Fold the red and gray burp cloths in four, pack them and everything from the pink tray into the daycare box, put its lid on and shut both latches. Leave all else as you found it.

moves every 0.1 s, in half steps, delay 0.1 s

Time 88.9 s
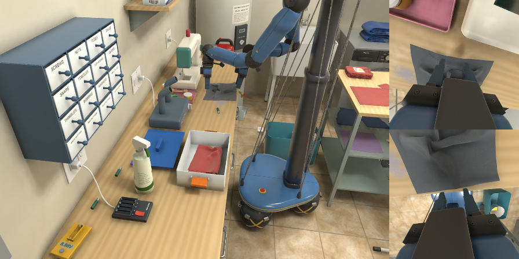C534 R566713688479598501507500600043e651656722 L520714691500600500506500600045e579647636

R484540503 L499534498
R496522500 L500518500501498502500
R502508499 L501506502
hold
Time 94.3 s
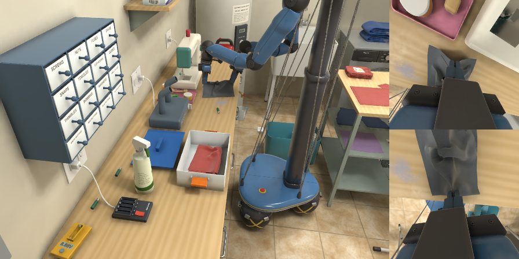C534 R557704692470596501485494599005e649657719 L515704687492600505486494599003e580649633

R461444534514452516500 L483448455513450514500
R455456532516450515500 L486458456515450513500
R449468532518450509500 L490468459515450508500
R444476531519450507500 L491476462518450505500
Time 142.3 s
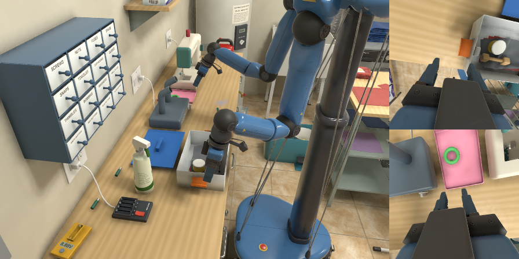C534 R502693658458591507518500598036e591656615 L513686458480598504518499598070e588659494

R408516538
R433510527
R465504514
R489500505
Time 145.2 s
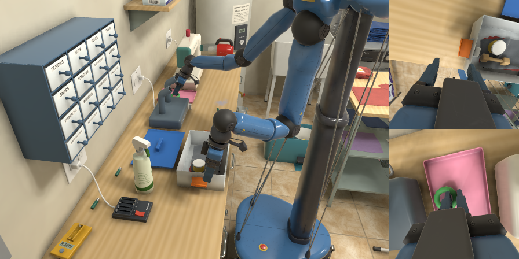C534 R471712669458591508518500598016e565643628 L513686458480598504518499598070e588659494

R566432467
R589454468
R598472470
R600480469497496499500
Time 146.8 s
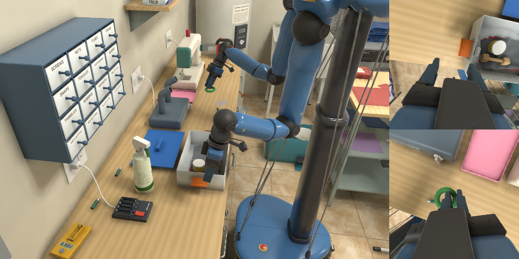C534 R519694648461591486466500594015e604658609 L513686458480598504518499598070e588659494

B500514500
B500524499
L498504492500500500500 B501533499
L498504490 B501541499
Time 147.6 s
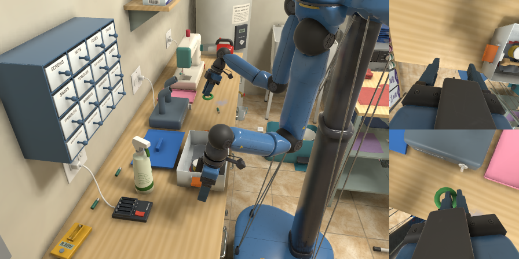C534 R514694623461591486467500594015e599658583 L508686433480598504518500598070e583659469

B501551499
B501547499
B500542499
B500535499
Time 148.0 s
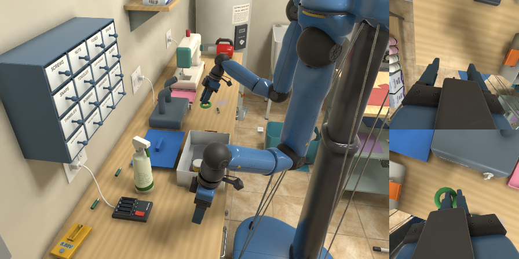C534 R511694604460591486467500594015e595658561 L504686413480598504519500598070e579659447

B500527499
B501517499
B500507500
hold
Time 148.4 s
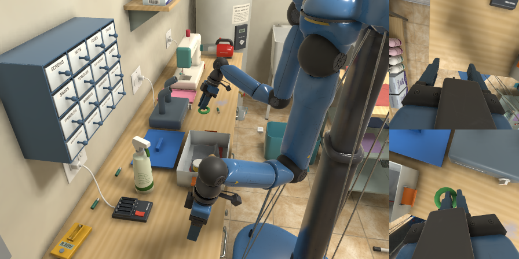C534 R509693589460591487468500595015e593658549 L500687398480598505519499598070e576659435

hold
hold
hold
hold
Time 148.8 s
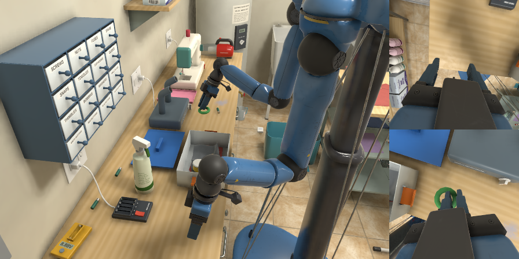C534 R509694590460591486467500595015e593658549 L501686400480598504519500598070e576659435

hold
hold
L501498502
hold
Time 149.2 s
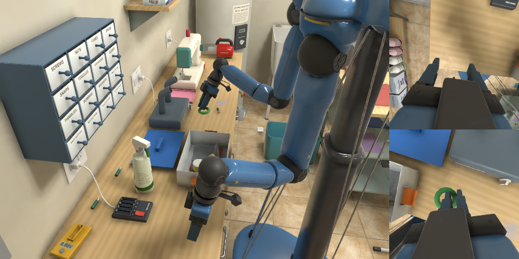C534 R509693589460591486467500595015e593658549 L501686399480598504519500598070e576659434

R501500497500498500500
R500498476500488500500
R498498448500474500500
R495498414500458500500
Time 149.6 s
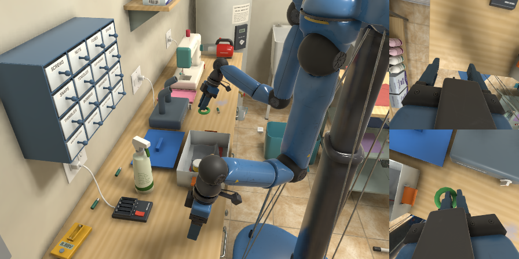C534 R509694587461591485464500593015e593659549 L501686399480598504519500598070e576659434

R495500390500444500500 L500500500
R496500383498438501500
R497498380498438501500
R497498380498438501500
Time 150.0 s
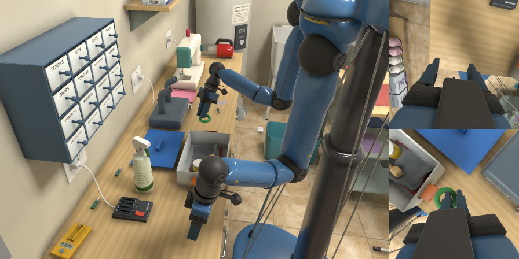C534 R508694565470591472431500572015e595659546 L501686399480598504519500598070e576659434

R497500380498436501500
R498506386498436501500
R500518394497440499500
R496550416497462499500
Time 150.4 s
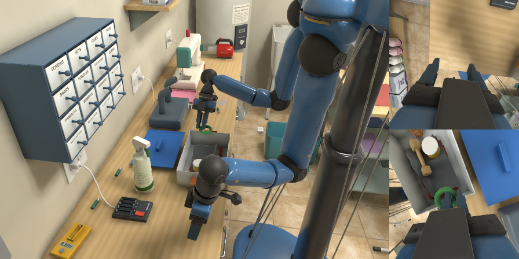C534 R507694539486591461405499532015e591658545 L501686399480598504519500598070e576659434

R493584442
R496580467
R499558487
R499534498
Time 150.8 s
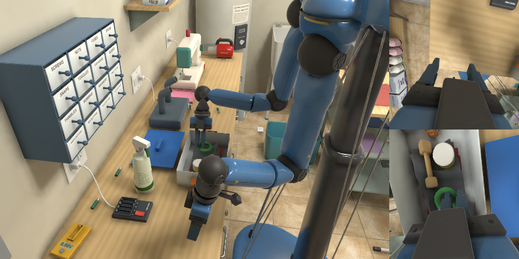C534 R506709525494590458401501515015e590658544 L501686399480598504519500598070e576659434

R500518500501500502518
R500508500
R500504500
hold
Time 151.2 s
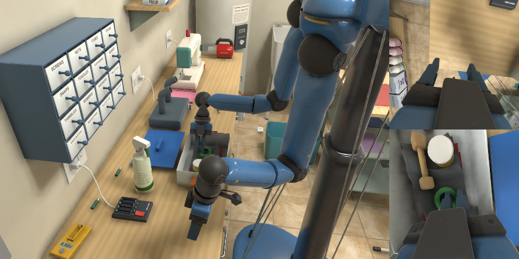C534 R506714525493590458401500515015e590658544 L501686399480598504519500598070e576659434

hold
hold
hold
hold
R501476502
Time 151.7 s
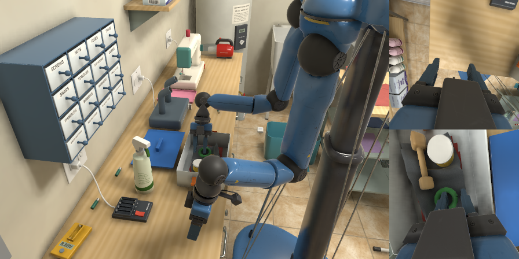C534 R506714525493591458401500516033e590658544 L501686399480598504519500598070e576659434

R501450506
R502430510
R501416513
R500416515505500497500
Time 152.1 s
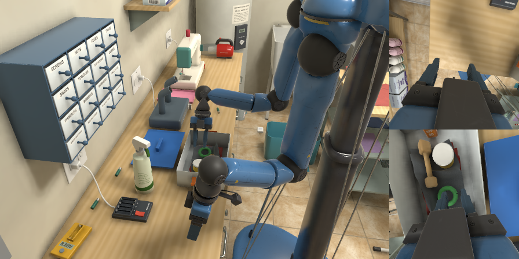C534 R506705526493591458401499516033e590658544 L501686399480598504519500598070e576659434

R498426519512502497507
R495448518515504495500
R496472515515504495500
R497488508510502498500
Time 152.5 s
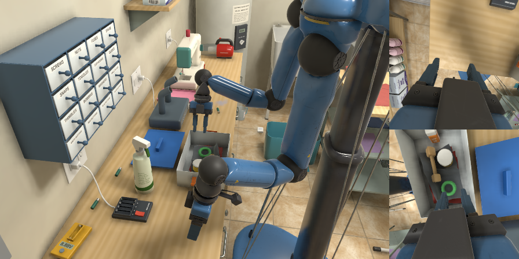C534 R506689530494594465402500518039e586658544 L501686399480598504519500598070e576659434

hold
R500498500
hold
hold
hold
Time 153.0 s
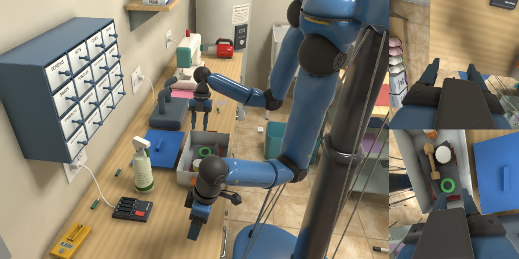C534 R506687531494595469402500518040e584658544 L501686399480598504519500598070e576659434

hold
hold
R501500497
hold
R500500500
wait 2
R476502511
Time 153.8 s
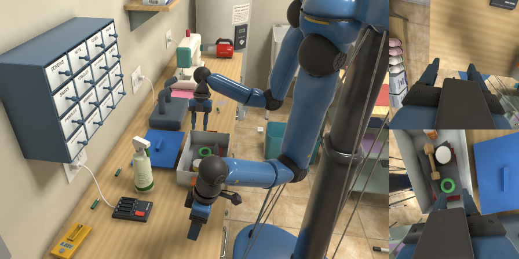C534 R506687531495595469402500518040e584658544 L501686399480598504519500598070e576659434

R448506522
R426508530
R411512537502502499500
R403518534
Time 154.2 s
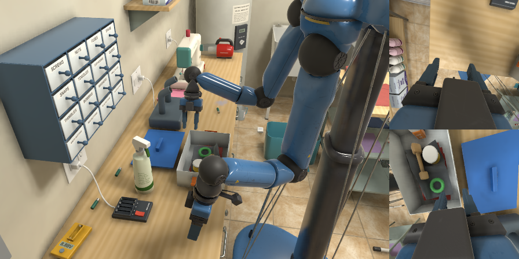C534 R493689536495595469402501518040e575655546 L501686399480598504519500598070e576659434

R403524528
R405528520
R410532515
R425528510
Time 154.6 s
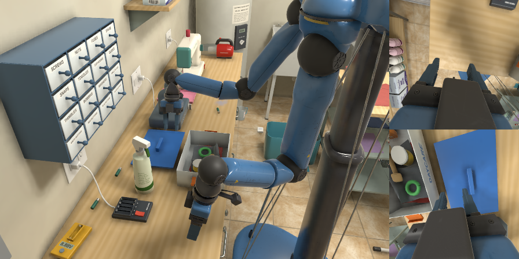C534 R474694541495595470402501519040e556647549 L501686399480598504519500598070e576659434

R448518507
R473510504
hold
hold
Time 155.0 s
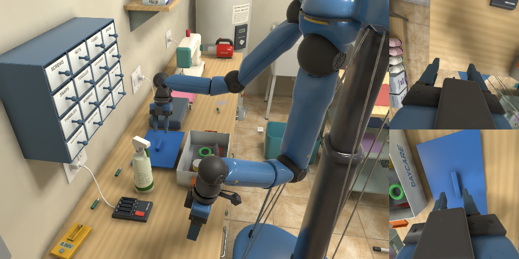C534 R462699543495595470402501519040e544639550 L500686399480598504519500598070e576659434

R502498499
R499504498
R494530492501496502500
R490554487499494503500
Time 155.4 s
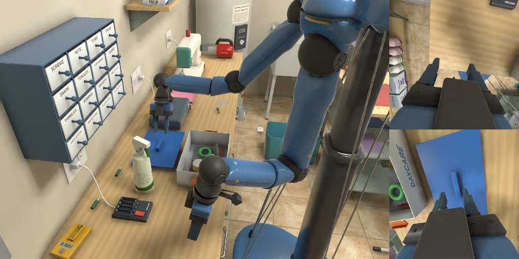C534 R462700542494595470402500519040e544639550 L501686399480598504519500598070e576659434

R489560485
R491552486500498500500
R497538488
R498522492501500502500
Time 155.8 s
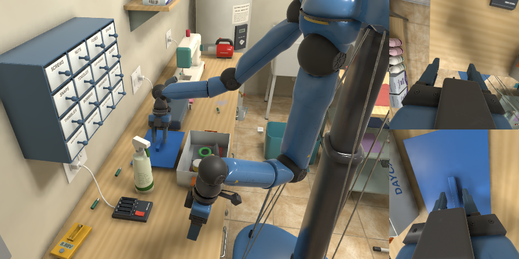C534 R460711539495595469401500516040e540636549 L501686399480598504519500598070e576659434

hold
R500500500
hold
R500500500500500500460
hold
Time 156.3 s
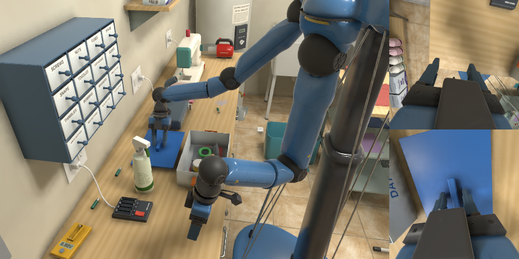C534 R460714538495595470401499516040e539635549 L501686399480598504519500598070e576659434

R500500500
R500500500
hold
hold
hold
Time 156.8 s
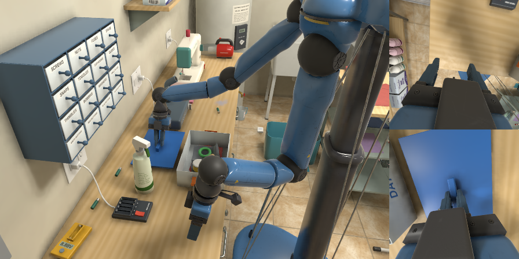C534 R459714538495595470401499516016e539635549 L501686399480598504519500598070e576659434

hold
hold
hold
R500478500
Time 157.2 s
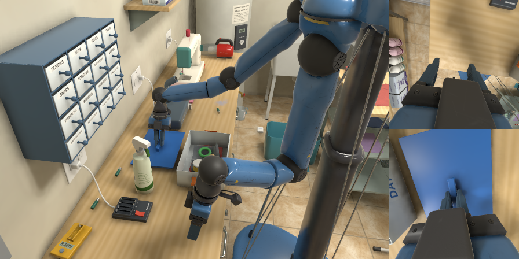C534 R460714538495595470401499516015e539635549 L501686399480598504519500598070e576659434

R498452501502500499500
R496424502504500498500
R502406499504502498500
R515406491504502500500
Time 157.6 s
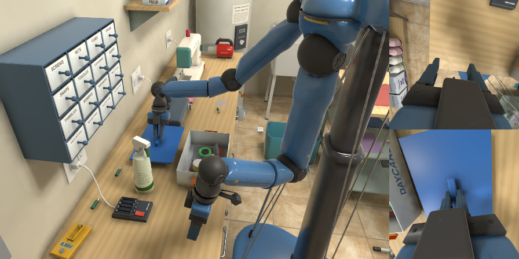C534 R459705539495596471401500516015e541637548 L500686399480598504519500598070e576659434

R535424480504500498500
R561456465
R580486454
R591500449
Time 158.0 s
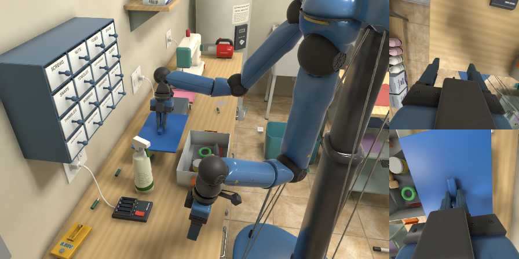C534 R466689534495596474401500517015e549643546 L501686399480598504519500598070e576659434

R593500448
R593500448
R590500447
R590502447
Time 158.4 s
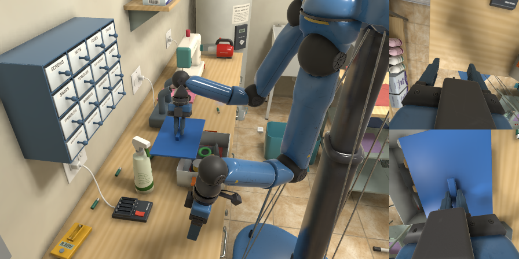C534 R486689523495596474401499517015e567653542 L501686399480598504519500598070e576659434

R589502450
R586506452
R576510456
R547516474
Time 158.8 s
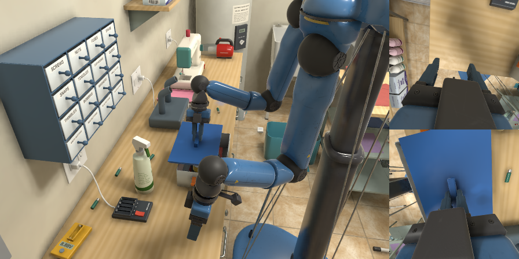C534 R506689512495596474401500517015e584657540 L501686399480598504519500598070e576659434

R517518490
R504512498
hold
hold
